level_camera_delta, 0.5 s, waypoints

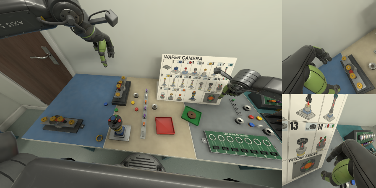R 485 439 350, 3 100 2, 82 -3 57, 13, tips 15 27 125, 15 67 126, 7 43 74, -9 40 66, -22 39 60. L -152 233 400, 0 100 0, -11 0 -99, 63, tips 15 -7 125, 24 -85 126, 6 -86 126, -10 -41 66, -22 -39 60. Base. Head 6 50. Camera 546, 0 77 64, 100 0 0

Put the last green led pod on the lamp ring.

R662539539501500499499t500500500i500500500m500500500l500500500 L501500500500500500499t500500500i500500500m500500500r500500500l500500500
